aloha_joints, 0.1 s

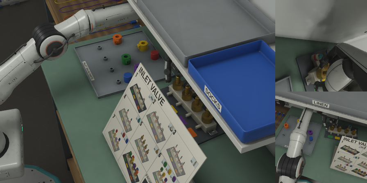R joints -16 53 41 -77 104 24, 794 38 58, -26 -30 -92, 71 -71 3, 31, tips 15 29 176, 21 101 178, 9 62 94, -14 59 83, -31 58 75. Torso joints 320. Base. Camera 406 -1132 1130, 14 72 -68, 98 -22 -3
[-0.275, 0.928, 0.708, -1.341, 1.807, 0.419, 0.23, 0.015, 0.029, 0.176, 0.021, 0.101, 0.178, 0.009, 0.062, 0.094, -0.014, 0.059, 0.083, -0.031, 0.058, 0.075, 0.320, 0.000, 0.000, 0.000]

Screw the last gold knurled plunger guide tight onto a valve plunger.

[-0.303, 0.863, 0.824, -1.244, 1.654, 0.551, 0.31, 0.019, 0.024, 0.176, 0.022, 0.113, 0.178, 0.009, 0.063, 0.102, -0.014, 0.057, 0.091, -0.031, 0.057, 0.081, 0.320, 0.000, 0.000, 0.000]
